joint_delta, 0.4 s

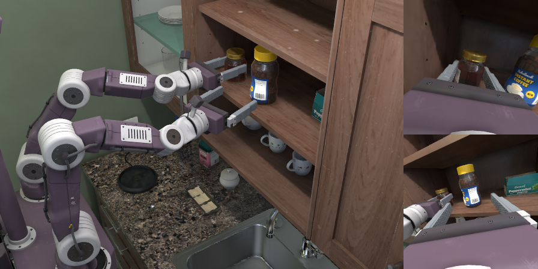R joints 7 -3 116 132 32 43, 575 -149 768, 96 28 0, 28 -96 0, 110. L joints -23 27 77 65 -30 118, 701 39 759, 100 6 -1, 6 -100 -1, 68. Torso joints 993. Camera -75 -1086 1446, 41 71 -57, 86 -52 -3

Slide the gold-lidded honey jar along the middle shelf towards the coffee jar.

R500500501501500499500 L500502504491496510489
